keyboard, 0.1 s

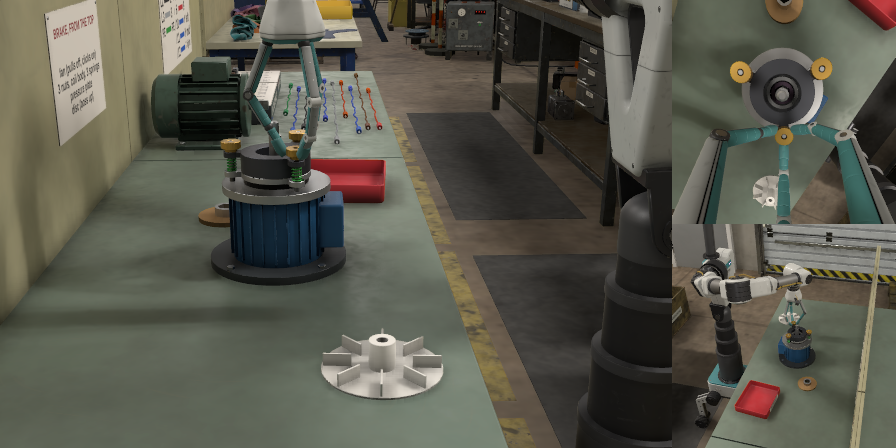R -57 283 1142, 1 100 0, 100 -1 -2, 22, tips 0 -17 199, 15 9 199, -16 9 199. Base. Camera 466, 0 32 95, 100 1 0

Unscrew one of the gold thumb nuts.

> q13 x15
